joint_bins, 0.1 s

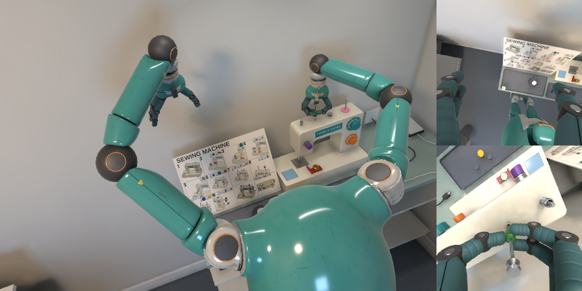R joints 97 71 -71 76 101 -97 -32, 540 -335 298, -1 3 -100, 49 87 3, 4, tips 0 -12 129, 12 9 130, -12 8 130. L joints 150 70 -91 83 -62 110 -36, 423 230 601, 27 6 -96, 14 -99 -2, 126, tips 0 75 145, 12 -74 147, -12 -74 147. Torso joints 472. Base. Camera -406 251 1136, 75 -12 -65, -29 -94 -17

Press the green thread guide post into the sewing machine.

130 130 122 131 132 132 129 0 128 128 128 128 128 128 128 128 128 128 128 128 128 128 128 128 255 128 128 128 128 128 128 128 128 128 128 128 128 128
